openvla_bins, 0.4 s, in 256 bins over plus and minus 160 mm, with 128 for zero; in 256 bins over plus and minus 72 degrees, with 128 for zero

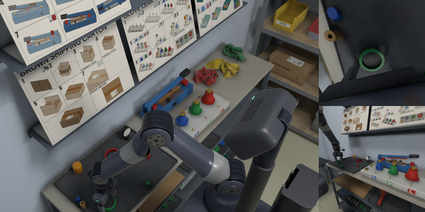R -216 406 1365, 0 71 71, 42 -64 64, 77. Base. Camera 2114, 0 -70 -71

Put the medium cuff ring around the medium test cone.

128 128 128 128 128 128 133 128 128 128
